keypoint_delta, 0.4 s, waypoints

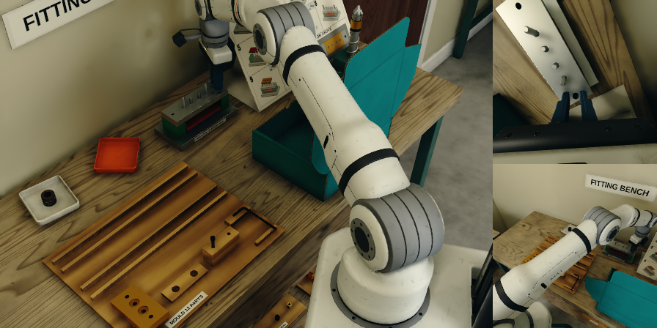R -74 969 1283, 0 100 1, -38 -1 93, 18. Base. Camera 1913, 0 70 71, 100 0 0

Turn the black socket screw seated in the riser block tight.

R500500500493499516507500484 B500500499
